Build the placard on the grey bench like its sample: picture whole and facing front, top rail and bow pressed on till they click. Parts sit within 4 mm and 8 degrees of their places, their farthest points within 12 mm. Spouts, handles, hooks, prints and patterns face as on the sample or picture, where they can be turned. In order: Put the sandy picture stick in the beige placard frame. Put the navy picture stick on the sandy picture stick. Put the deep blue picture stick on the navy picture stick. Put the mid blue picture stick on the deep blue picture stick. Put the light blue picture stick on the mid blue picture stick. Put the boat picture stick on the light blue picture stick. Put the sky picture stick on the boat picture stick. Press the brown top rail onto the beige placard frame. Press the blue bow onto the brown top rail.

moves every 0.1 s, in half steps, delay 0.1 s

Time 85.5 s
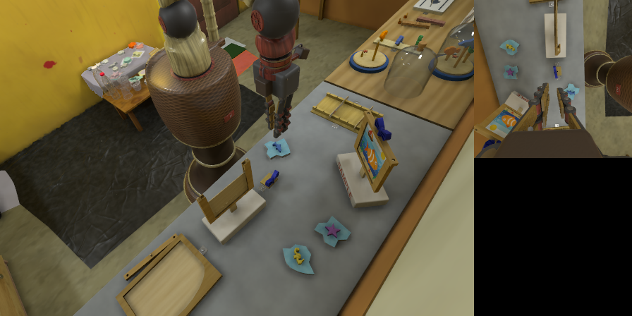C552 R513621371500600499433500574018e456498450

R588488566
R588490568502498498500
R588488568
R588488568500498498500
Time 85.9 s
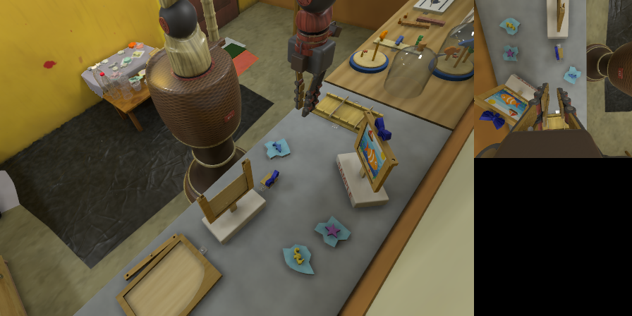C552 R533619386499600500432499573018e463498454

R588488566
R588490566
R586492566502498498500
R584496564
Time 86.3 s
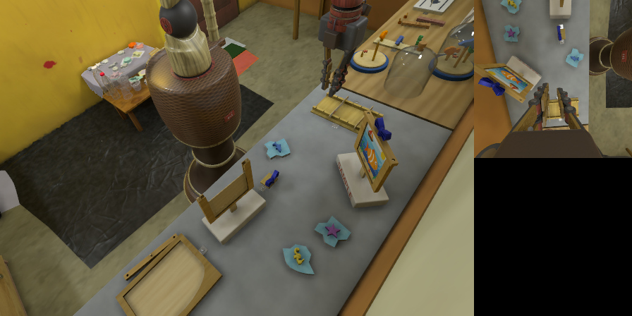C552 R553616400499600499431500572018e471500457

R580504560
R574526556502498498500
R570552552
R562574548500498498500
